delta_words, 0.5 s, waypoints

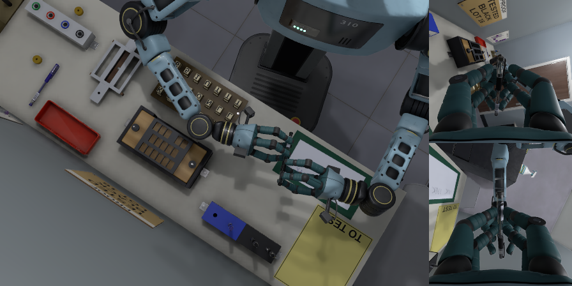R 171 992 99, 96 -5 -27, 5 -93 36, 5, tips 18 -11 130, 19 10 131, -19 10 130, -19 -10 131. L 168 967 39, -95 4 30, 5 -95 30, 23, tips 19 20 131, 19 -19 132, -19 -20 131, -19 20 131. Base. Camera 1186, -1 99 11, 100 1 0

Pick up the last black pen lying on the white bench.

R right 48 down 53 near 39 tipnear 8 ccw 8 tipleft 34 close 5t500507498i500487495m500489495r500513495 L right 74 down 36 near 33 tipaway 2 ccw 12 tipright 33 open 1t500500500i500500500m500500500r500500500 B500500500
